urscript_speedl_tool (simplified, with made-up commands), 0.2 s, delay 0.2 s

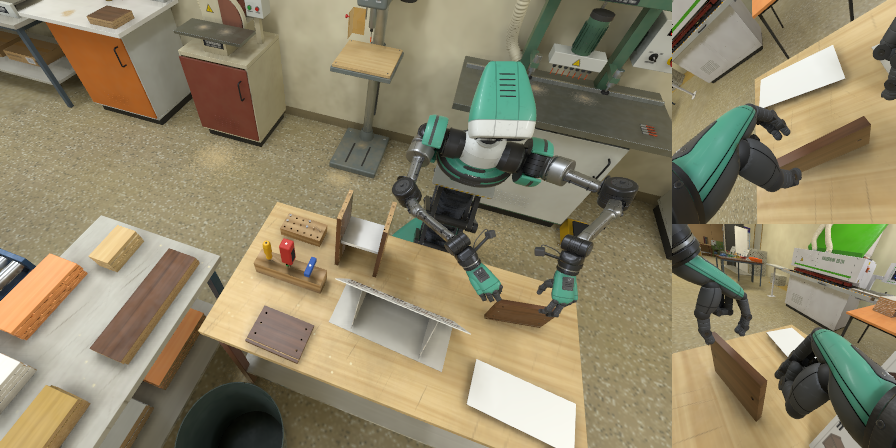R 562 1018 493, 55 83 -10, 27 -29 -92, 0, tips 21 44 80, 17 47 124, 6 44 74, -10 40 66, -22 39 60. L 711 1027 471, -3 100 8, 10 -7 99, 50, tips 15 -14 125, 24 -78 126, 7 -80 126, -10 -40 66, -22 -39 60. Base. Camera 1209, 2 80 60, 100 -3 0

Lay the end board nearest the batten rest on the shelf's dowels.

right: speedl(in_tool([0.000, 0.000, 0.000, 0.00, 0.00, 0.00]), a=5)
right: rq_move(255)
right: set_thumb([0.000, 0.000, 0.000])
right: set_index([0.000, 0.000, 0.000])
right: set_middle([0.000, 0.000, 0.000])
right: set_ring([0.000, 0.000, 0.000])
right: set_little([0.000, 0.000, 0.000])
left: speedl(in_tool([0.021, 0.003, 0.008, 0.05, -0.02, 0.09]), a=5)
left: rq_move(154)
left: set_thumb([0.000, 0.000, 0.000])
left: set_index([0.000, 0.000, 0.000])
left: set_middle([0.000, 0.000, 0.000])
left: set_ring([0.000, 0.000, 0.000])
left: set_little([0.005, 0.000, 0.002])
set_base([0.000, 0.000, 0.00])
